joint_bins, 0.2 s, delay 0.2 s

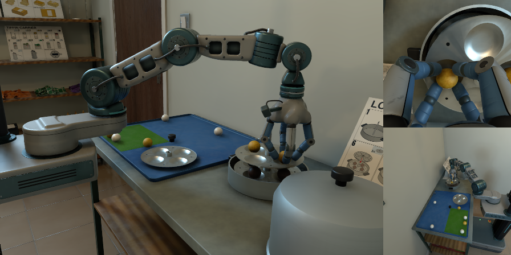R joints 0 48 56 45 0 80 -96, 575 -393 928, 0 1 -100, 67 74 0, 32, tips 0 -25 157, 25 0 157, 0 25 157, -25 0 156. Torso joints 579. Base. Camera -79 -905 1243, 54 79 -29, 83 -56 1

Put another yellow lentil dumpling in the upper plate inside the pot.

128 128 128 128 128 128 128 47 128 126 129 130 128 129 128 130 129 127 128 129 128 128 128 128
